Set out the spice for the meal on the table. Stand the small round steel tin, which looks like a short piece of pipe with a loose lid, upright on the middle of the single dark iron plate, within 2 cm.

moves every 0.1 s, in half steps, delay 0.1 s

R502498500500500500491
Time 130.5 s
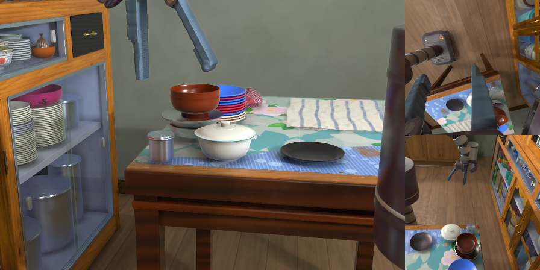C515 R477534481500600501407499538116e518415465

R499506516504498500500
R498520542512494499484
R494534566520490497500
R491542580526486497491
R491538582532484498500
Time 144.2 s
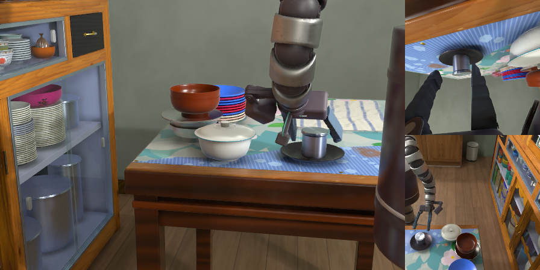C515 R560577550520562576403500525088e557474507

R499458488e496470494
R502482494
hold
hold
hold
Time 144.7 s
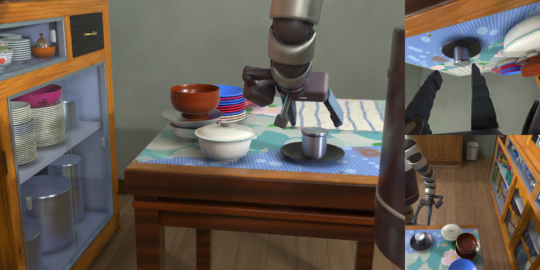C515 R559571548520562576403500526088e557470507

hold
hold
hold
hold
hold
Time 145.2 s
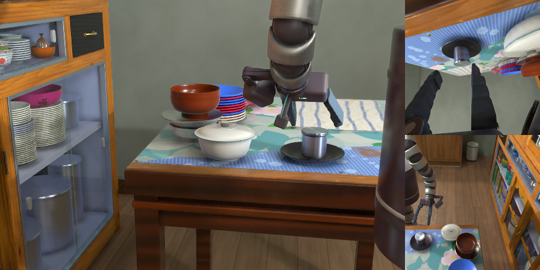C515 R559571548521562576403500526088e557470507

hold
hold
hold
hold
hold
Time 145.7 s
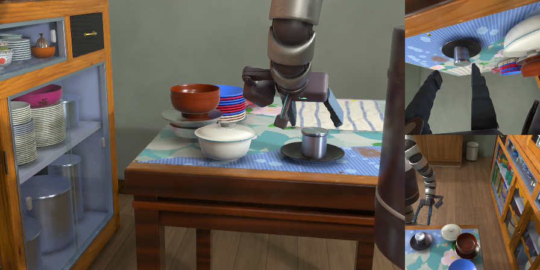C515 R559571548521562576403500526088e557470507

done
